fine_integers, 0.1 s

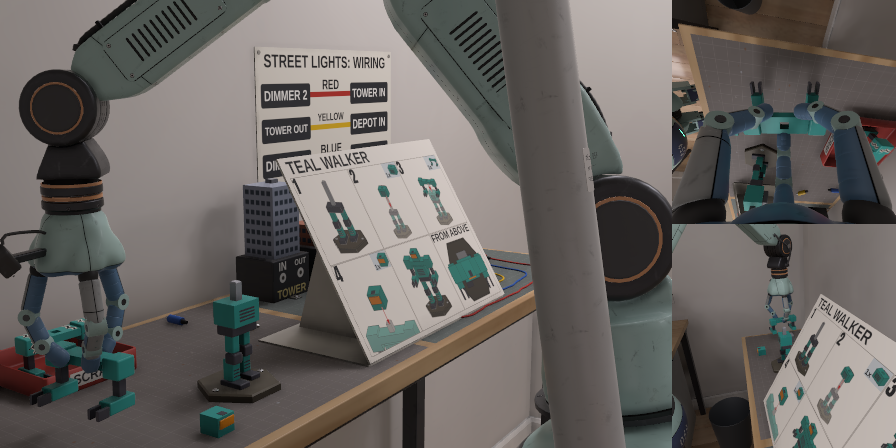R 389 304 96, 0 0 -100, 94 -35 0, 32, tips 0 -23 146, 20 11 145, -23 13 146. Base. Camera -304 788 370, 59 -79 -17, -80 -60 -1
38913,30445,9563,-25843,-17855,29,3160,0,-2291,14592,1950,1050,14545,-2295,1292,14649,0,0,0

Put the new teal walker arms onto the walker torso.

38914,30445,14763,-23476,-20873,30,1645,0,-1847,14406,1388,1011,14355,-1368,779,14250,0,0,0
